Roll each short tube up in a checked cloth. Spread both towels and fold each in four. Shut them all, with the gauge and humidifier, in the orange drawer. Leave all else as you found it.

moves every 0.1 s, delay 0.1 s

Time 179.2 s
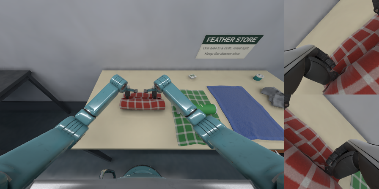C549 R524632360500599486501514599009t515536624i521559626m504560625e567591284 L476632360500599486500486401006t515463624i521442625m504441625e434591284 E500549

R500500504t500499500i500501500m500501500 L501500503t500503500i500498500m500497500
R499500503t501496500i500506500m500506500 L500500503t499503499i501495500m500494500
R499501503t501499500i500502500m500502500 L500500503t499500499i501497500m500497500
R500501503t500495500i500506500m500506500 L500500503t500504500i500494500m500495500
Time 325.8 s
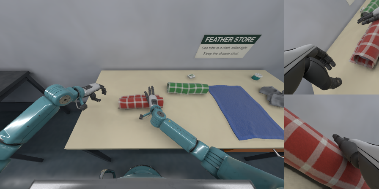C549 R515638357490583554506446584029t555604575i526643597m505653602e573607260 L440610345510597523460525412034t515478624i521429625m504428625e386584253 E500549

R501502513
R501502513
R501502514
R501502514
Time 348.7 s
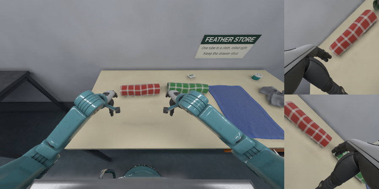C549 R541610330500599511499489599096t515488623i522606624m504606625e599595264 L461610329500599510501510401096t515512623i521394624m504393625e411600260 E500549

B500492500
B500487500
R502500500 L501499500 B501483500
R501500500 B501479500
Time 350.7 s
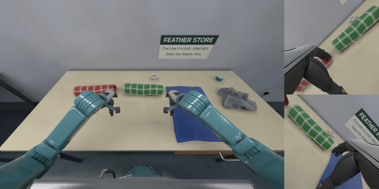C549 R541610330500599511499489599096t515488623i522606624m504606625e595595264 L461610329500599510501510401096t515512623i521394624m504393625e407600260 E500549

B502429500
B503428500
B503427500
B502427501
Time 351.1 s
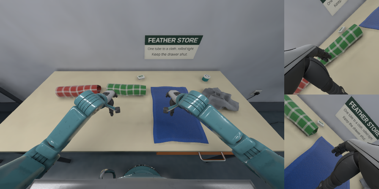C549 R541610330500599511499489599096t515488623i522606624m504606625e595595264 L461610329500599510501510401096t515512623i521394624m504393625e407600260 E500549

B502428501
B502428500
B502429500
B503430500
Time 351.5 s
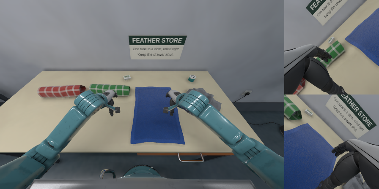C549 R541610330500599511499489599096t515488623i522606624m504606625e595595264 L461610329500599510501510401096t515512623i521394624m504393625e407600260 E500549

B503431500
B502433501
B502435501
B502437500
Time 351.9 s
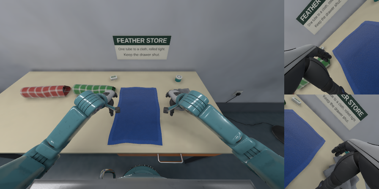C549 R541610330499599511499489599096t515488623i522606624m504606625e595595264 L461610329500599510501510401096t515512623i521394624m504393625e407600260 E500549

B502440500
B502443500
B502445500
B501448500
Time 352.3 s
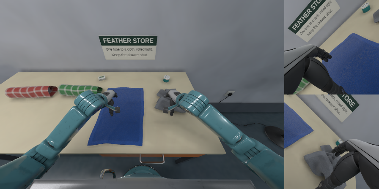C549 R541610330499599511499489599096t515488623i522606624m504606625e595595264 L461610329500599510501510401096t515512623i521394624m504393625e408600260 E500549

B501452500
B501456500
B502460501
B502463501
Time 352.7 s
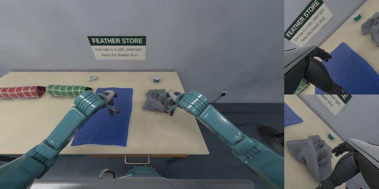C549 R541610330499599511499489599096t515488623i522606624m504606625e596595264 L461610329500599510501510401096t515512623i521394624m504393625e409600260 E500549

B501467500
B500472500
B501476500
B501480500
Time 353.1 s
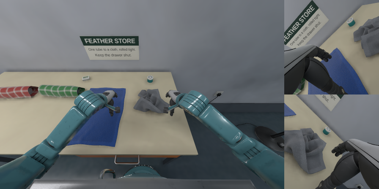C549 R541610330499599511499489599096t515488623i522606624m504606625e597595264 L461610329500599510501510401096t515512623i521394624m504393625e409600260 E500549

B500485500
B500490500
B500494500
hold
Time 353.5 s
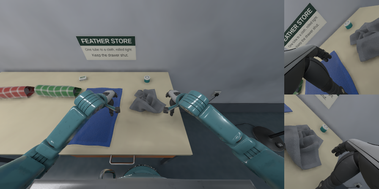C549 R541610330499599511499489599096t515488623i522606624m504606625e598595264 L461610329500599510501510401096t515512623i521394624m504393625e410600261 E500549

hold
hold
hold
hold
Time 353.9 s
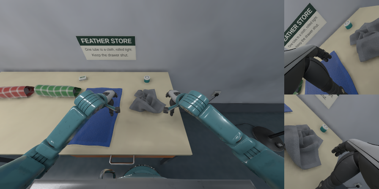C549 R541610330500599511499489599096t515488623i522606624m504606625e599595264 L461610329500599510501510401096t515512623i521394624m504393625e411600260 E500549

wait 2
R500500503500498500500t500501500i500498501m500499500 L503500504499500500500t500498501i500502501m500503500
R499501506499495500500t500504501i499492502 L508500509497500500500t500495501i500505501
R499502509499493500500t500516504i499486504m500492501 L512500514495500500500i500505501m500501500
R499503511499491500500t500506501i500495500m500495500 L514500517494500500500t500489503i500507502m500502501
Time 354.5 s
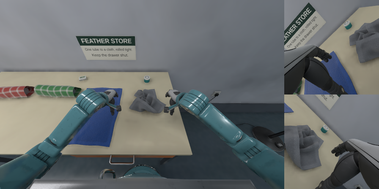C549 R541610331499599510495490599096t515489623i521603625m504606625e599594265 L463610331500600508501508400096t515511623i521397625m505396625e413600263 E500549

R498504512499490500500t500503500i500499499m500496500 L515501518494501500500t500498501i500502500m500503500
R498505512499490499500t500499498i500501498m500496499 L516502518494501500500t500497500i500504500m500508500
R497506511499490499500t500502499i500498499m500496499 L516502517494500500500m500504500
R497507511499491500500t500504500i500495500m500495500 L515502517494500500500t500497499i500503500m500506500
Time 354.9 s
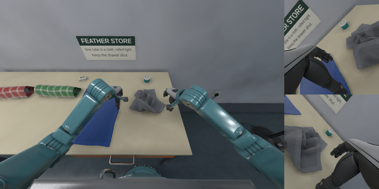C549 R540612336499600508482491598085t515497625i521596625m504599625e600592267 L469611338500600499500499400088t515504625i521403626m505400625e421598272 E500549

R497507511499491500500t500506500i500495500m500494500 L515502517494500500500i500504500m500505500
R497507510499490500500t500506500i500494500m500494500 L515503517494500500500t500495500i500506500m500507500
R497507510499490500500t500505500i500495500m500495500 L515503517494500500500i500503500e513486519
R497508510499490500500t500505500i500494500m500495500 L515503517494500500500t500493500i500503500m500505500e508482521
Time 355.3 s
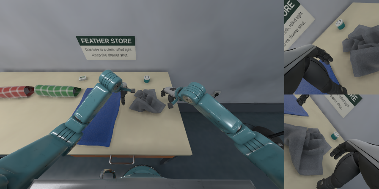C549 R539615340498600507468493594073t515503624i521590625m504592625e601590269 L475612345500599489500489401078t515500625i521408626m505407625e430594280 E500549

R496509510499489500500t500505500m500495500 L515503517493500499500t500496500i500503500m500505500e508480521
R495510510498489500500t500505500i500495500m500495500 L515505516492500499500t500495500i500506500m499505500e510479521
R495511510498488499500t500504500m500495500 L515506516492500500500t500496500i500503500m499505500e512478520
R495512510499487499500t500504500i500495500m500495500 L514507517492500500500t500494500i500503500m500505500e515477518
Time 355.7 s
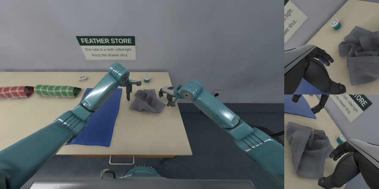C549 R537619344498600504453496588061t515509624i521584625m504586625e600589272 L482613352500598478500478402066t516494625i521413626m504413625e434586289 E500549

R495513509499487499500t500504500m500495500 L515508517491500500500t500496500i500504500m500505500e522478516
R495514509499488499500t500504500i500495500m500495500 L514510515491500500500t500497500m500505500
R496514508499489500500t500504500m500495500 L513510513492500500500t500496500i500504500m500505500
R496512506499490500500t500504500m500496500 L511509512494500499500i500504500m500504500
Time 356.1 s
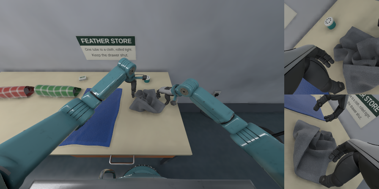C549 R535625348499600502438498578051t515513624i521578625m504580625e598587276 L488617358500594465500465406056t516489625i521417626m504419625e443576296 E500549

R496509504500492499500t500504500i500497500m500499500 L508507509495500499500t500496500i500505500
R497506503500495499500t501513498i500491499m500496499 L505505506497500500500t500499500i500501500
R498503502t500502500i500499500m500499500 L503502503t500490499i500506499m500504499
R500501501500499500500t499498500i500503500 L501501501t500499500i500502500m500501500
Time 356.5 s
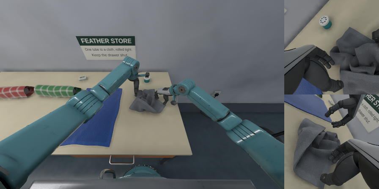C549 R533629350500600501429499570039t516520624i521573625m504576625e596586278 L492620362500591458500458409048t516485625i521422626m504423625e452569299 E500549

R500500500 L500500501500500500500t500495499i500505499m500502499
Lt500502500i500499500m500498500
hold
hold
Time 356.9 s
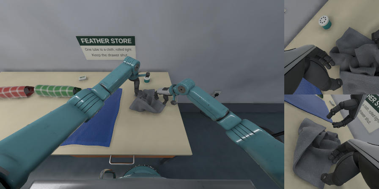C549 R533629351500600501428499569042t515519624i521576625m504575625e595586278 L492620362500591458500458409041t516481624i521425625m504424625e452569299 E500549

R500501500 L498500500500497500500e495498502
L496500500499493500500e493497502
R500502500 L494500500498489499500e493497502
R500502500 L494501499498486499500e495499500
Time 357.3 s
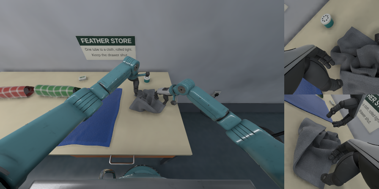C549 R533629351500600501428499569042t515518624i521576625m504575625e595586278 L491620362503590457506457410043t515482624i521424625m504423625e451568300 E500549

R500503500 L494501499498485499500
R500503500 L495501499498485499500
R501503500 L496502499498485499500
R501503500 L496502498498486499500m500501500
